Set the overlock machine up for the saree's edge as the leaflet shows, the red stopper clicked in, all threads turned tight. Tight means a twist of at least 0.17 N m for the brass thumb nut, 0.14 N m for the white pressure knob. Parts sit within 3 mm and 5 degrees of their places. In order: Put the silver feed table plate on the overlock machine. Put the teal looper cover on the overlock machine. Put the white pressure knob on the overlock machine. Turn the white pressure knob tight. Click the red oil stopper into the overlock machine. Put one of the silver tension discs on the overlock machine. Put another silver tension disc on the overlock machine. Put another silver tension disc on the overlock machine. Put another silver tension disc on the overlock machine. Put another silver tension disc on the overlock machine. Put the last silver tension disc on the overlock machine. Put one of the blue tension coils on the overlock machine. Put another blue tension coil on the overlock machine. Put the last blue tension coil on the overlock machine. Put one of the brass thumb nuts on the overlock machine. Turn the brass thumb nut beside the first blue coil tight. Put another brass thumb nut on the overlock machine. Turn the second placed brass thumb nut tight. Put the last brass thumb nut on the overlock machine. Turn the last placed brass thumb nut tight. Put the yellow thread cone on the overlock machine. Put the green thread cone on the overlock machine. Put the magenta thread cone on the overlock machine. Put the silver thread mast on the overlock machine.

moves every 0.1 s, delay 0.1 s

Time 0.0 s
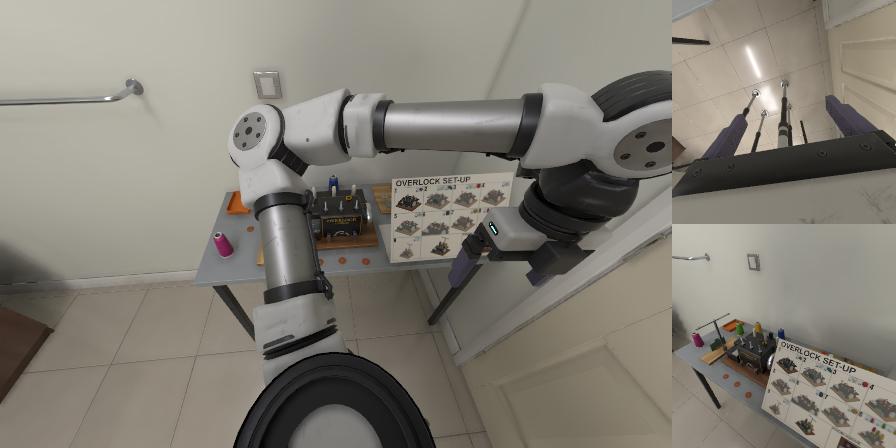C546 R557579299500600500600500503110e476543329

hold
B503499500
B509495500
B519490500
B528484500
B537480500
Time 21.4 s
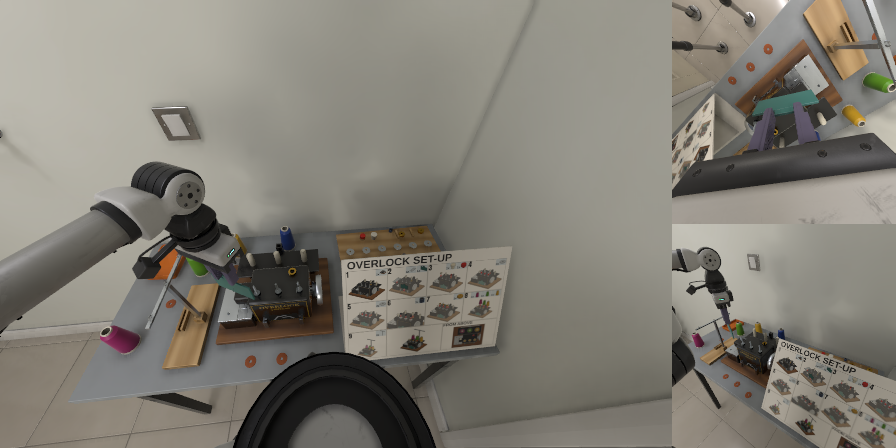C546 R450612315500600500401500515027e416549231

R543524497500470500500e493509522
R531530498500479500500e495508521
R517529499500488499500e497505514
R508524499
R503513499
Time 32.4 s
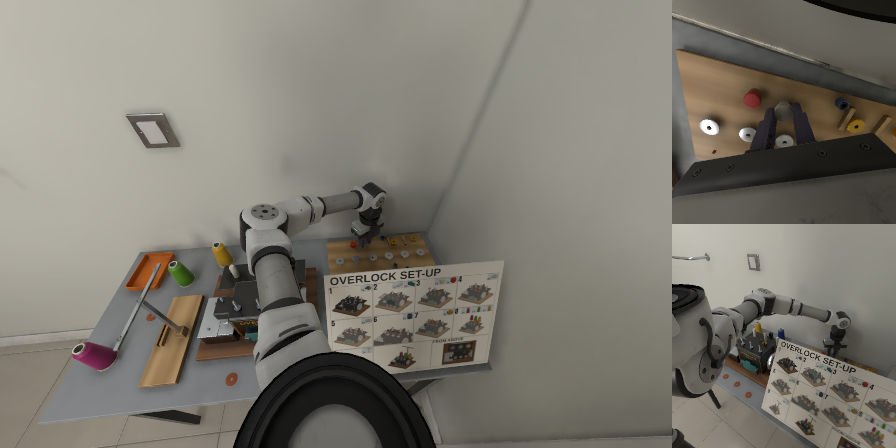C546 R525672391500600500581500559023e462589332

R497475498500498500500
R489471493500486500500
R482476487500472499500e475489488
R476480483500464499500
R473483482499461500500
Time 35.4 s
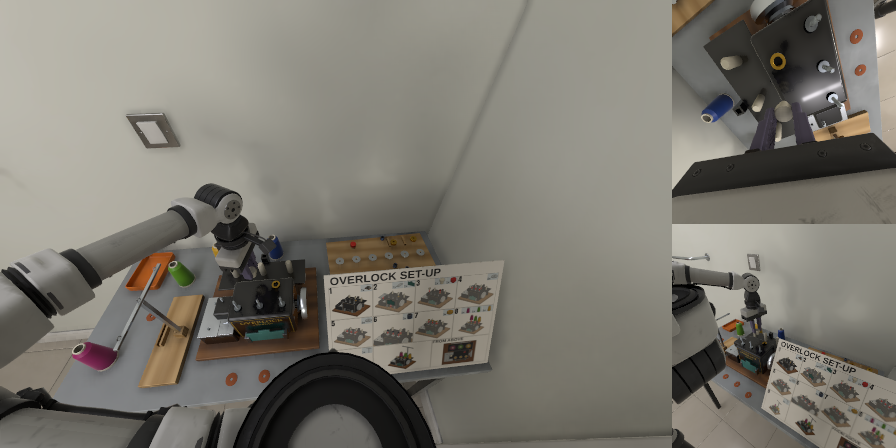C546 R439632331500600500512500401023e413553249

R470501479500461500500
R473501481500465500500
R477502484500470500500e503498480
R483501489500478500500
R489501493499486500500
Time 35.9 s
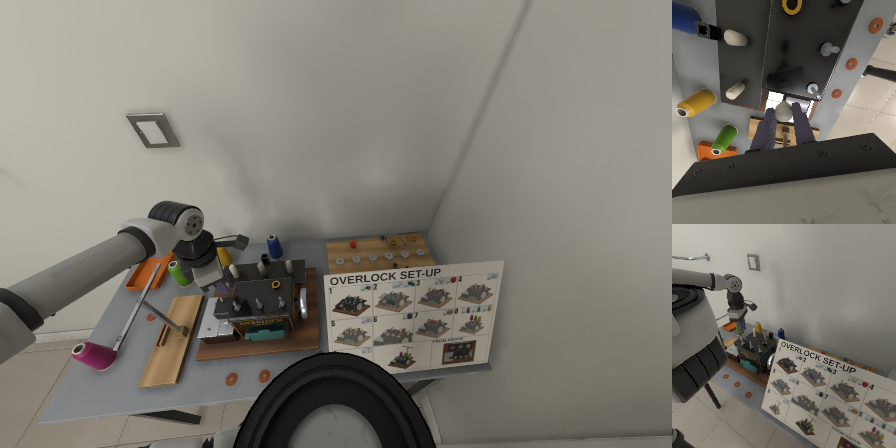C546 R427633322500600501561500421023e414551237

hold
R499500499500498500500
hold
hold
R498506498
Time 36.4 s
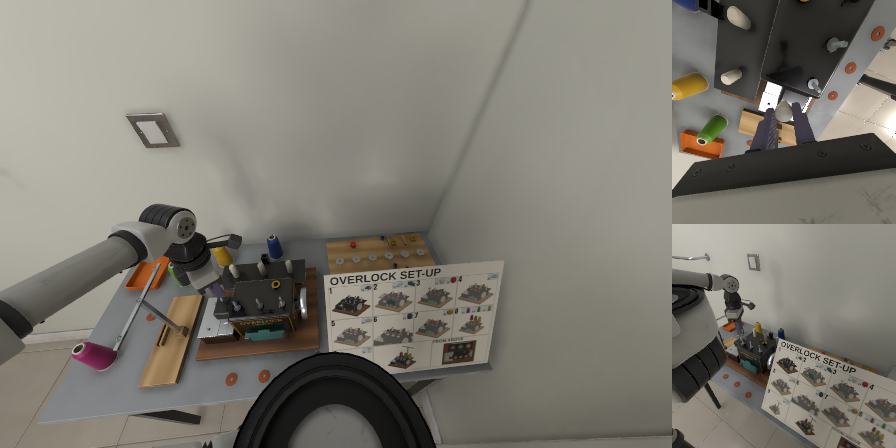C546 R426633322500600500564500423023e415550236

R496511496
R497512497
R499511498
R500509499
R500507500
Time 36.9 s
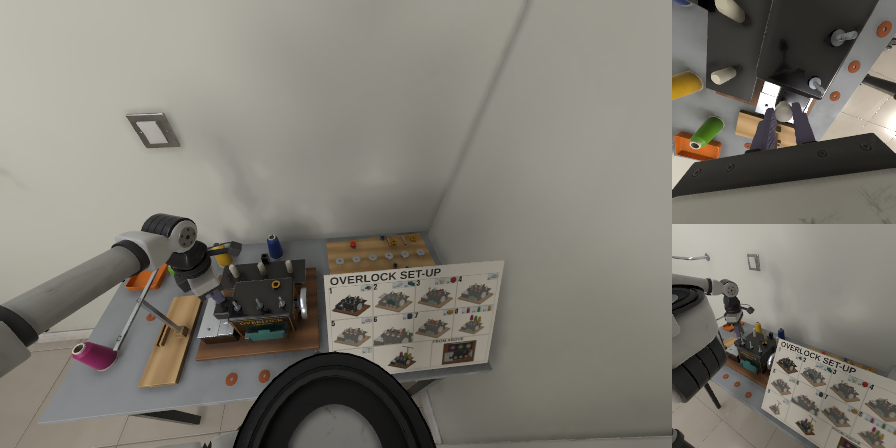C546 R425639320500600500564500423023e414553235

R500504500
hold
hold
R500502500500523500500
R500502500500547500500
R500502500500556500500
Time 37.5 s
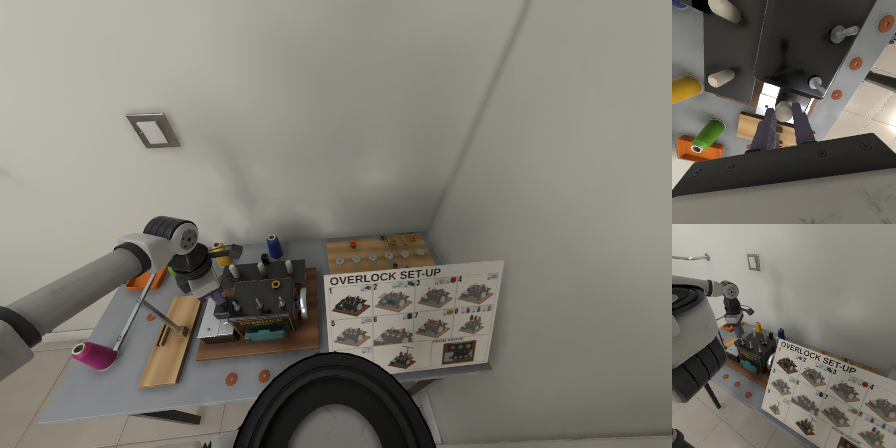C546 R425639320500600500536500407023e413554235

R500502500500557500500
R500502500500557500500e497513497
R500502500500557500500
R500502500500557500500
R500502500500558500500
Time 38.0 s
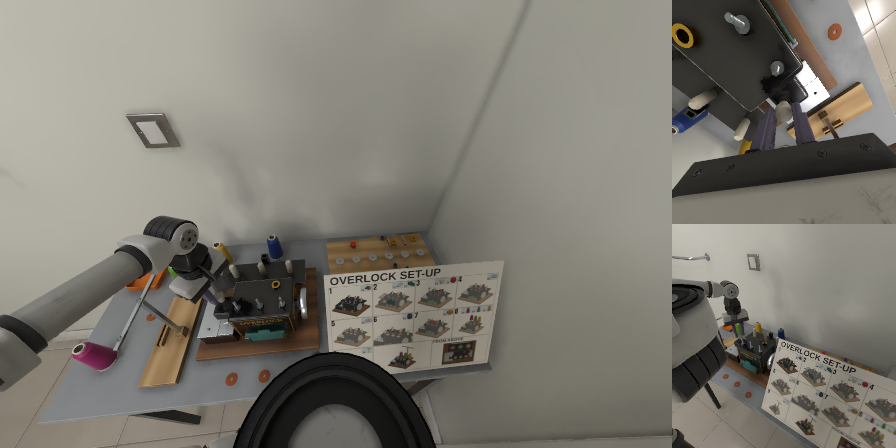C546 R425639321500600500438500422023e412559234

R500502500500558500500
R500502500500557500500
R500502500500557500500
R500502500500557500500
R500502500500557500500e499509499
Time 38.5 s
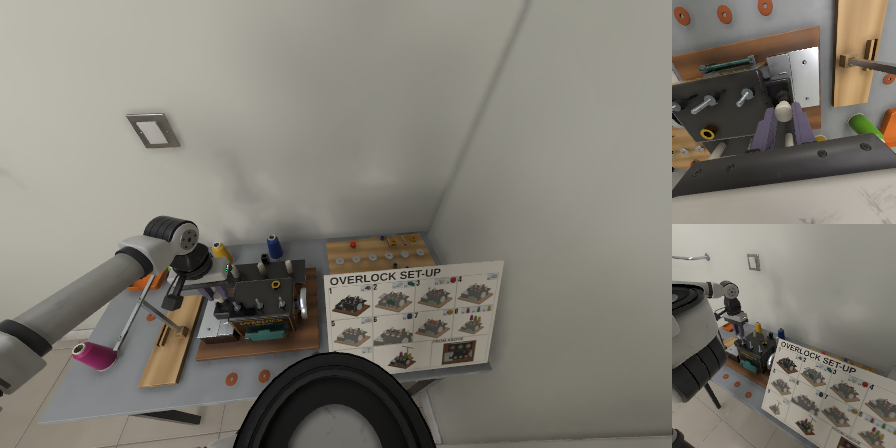C546 R425639321500600500401500514023e412562234

R500502500500557500500
R500503500500557500500
R500503500500557500500
R500503500500558500500
R500503500500558500500
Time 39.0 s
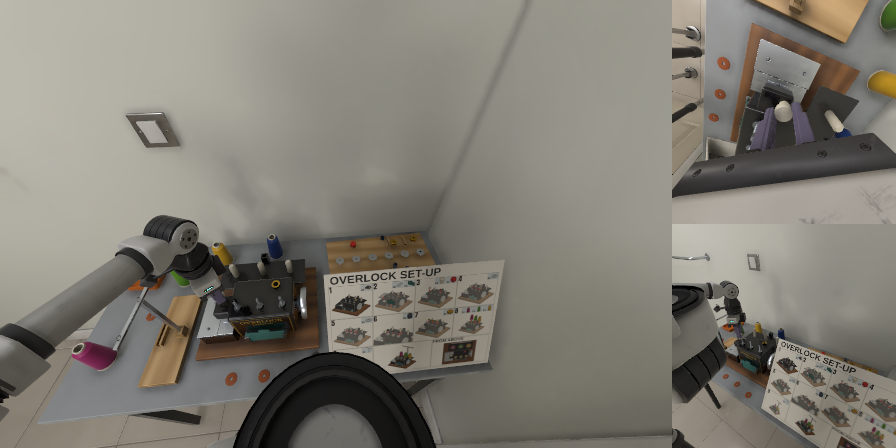C546 R425639321500600500453500588023e411565233

R500503500500557500500
R500503500500557500500
R500503500500557500500
R500503501500557500500e499508500
R500503501500557500500
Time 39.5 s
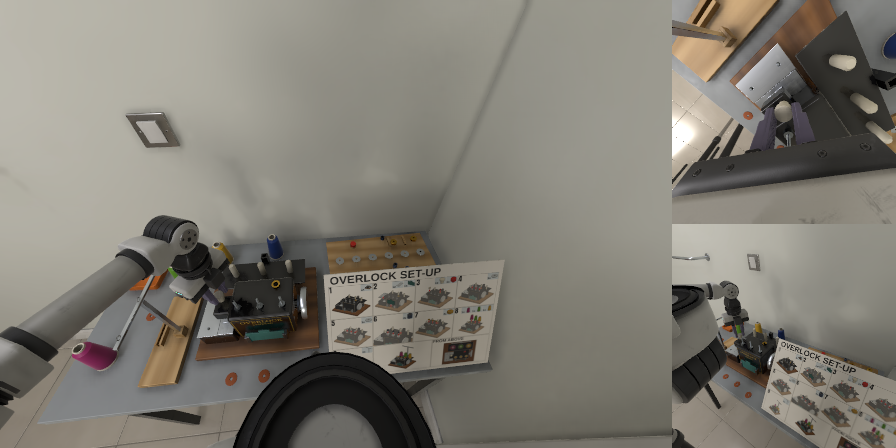C546 R425639320500600500553500585023e411567233

R500503501500558500500
R500503501500558500500
R500503501500553500510
R500503501500534500509
hold
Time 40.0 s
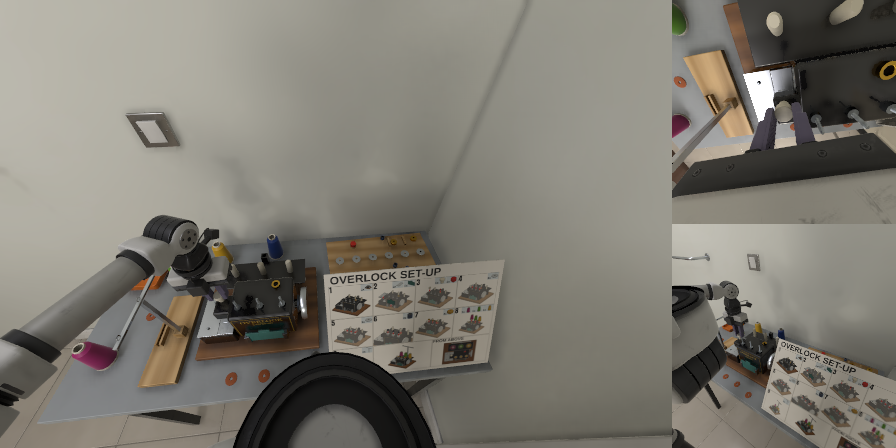C546 R425639320500600500600500500030e411569233

hold
R500499500500496500500
R500499500500476500500
R500500500500453500500
R500500500500442500500e500499500
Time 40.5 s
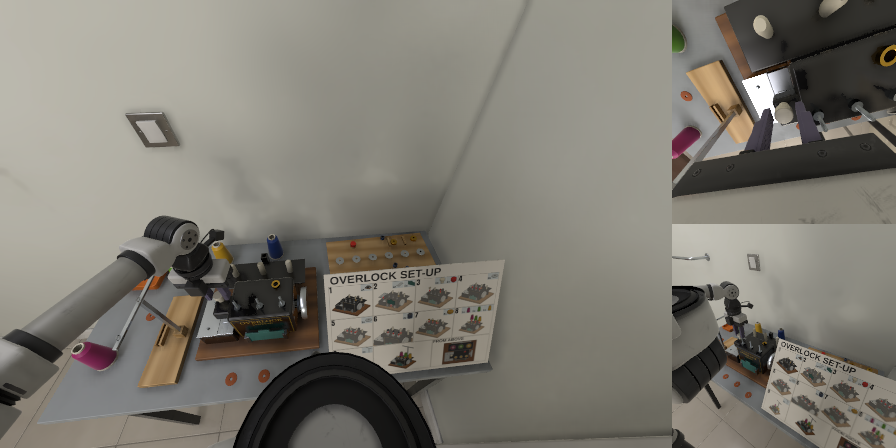C546 R425639320500600500595500533032e411568233

R500500500500439500500
R500500500500439500500
R500500500500439500500
R500500500500439500500
R500500500500439500500
